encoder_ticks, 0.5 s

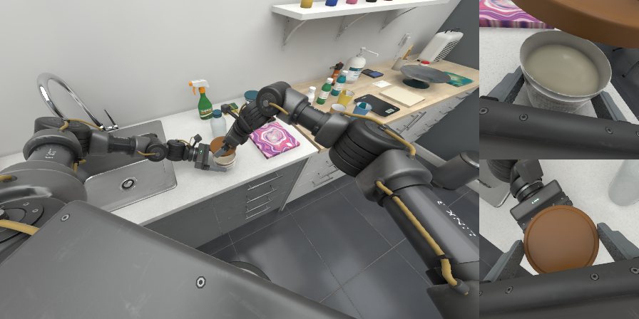R joints 83 -14 -80 60 -62 0 -110, 528 240 1044, 0 59 -81, 100 0 0, 108. L joints 67 61 -110 97 6 26 -120, 526 247 939, 34 -87 -36, -93 -36 0, 90. Torso joints 809. Camera 123 26 1500, 60 21 -77, 34 -94 0
2991,1892,1135,2731,1345,2044,798,108,2812,2741,798,3153,2113,2339,683,90,809

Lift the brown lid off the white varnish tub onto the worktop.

2990,1894,1136,2739,1345,2040,802,98,2825,2772,808,3172,2107,2325,701,81,810
